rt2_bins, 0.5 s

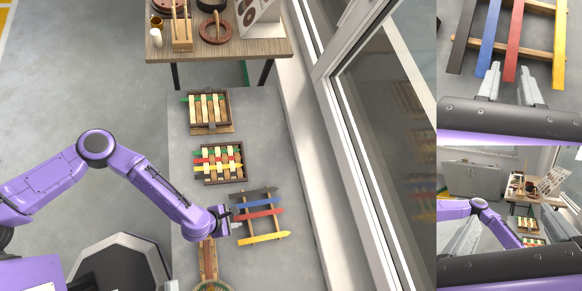R 371 -3 436, 30 95 -7, 92 -27 30, 94. L 621 26 25, 64 -19 -75, -28 -96 0, 30. Camera 491 31 851, 22 30 -93, 89 -45 7

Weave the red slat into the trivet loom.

0 128 128 128 128 128 128 0 128 128 129 128 128 128 255
